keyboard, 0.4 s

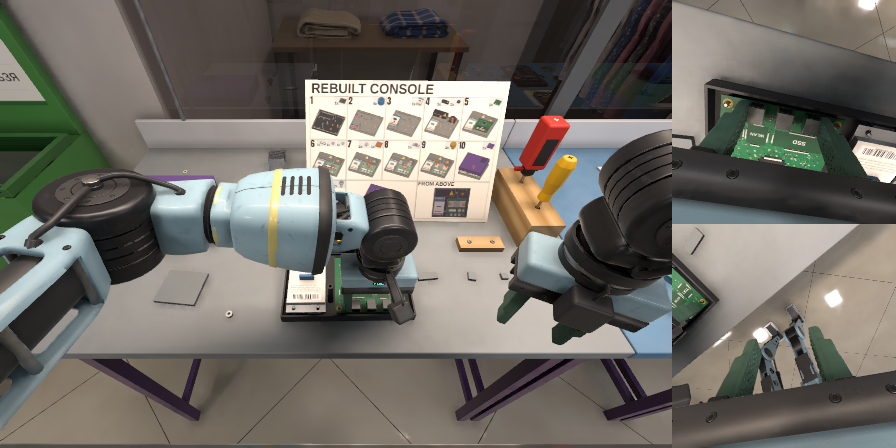R 239 351 160, 0 100 0, 91 0 -42, 52. L 63 493 260, 0 100 0, -100 0 -1, 71. Base. Head 0 47. Camera 524, 0 74 68, 100 0 0

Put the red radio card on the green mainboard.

R> r1 L> r1 z15
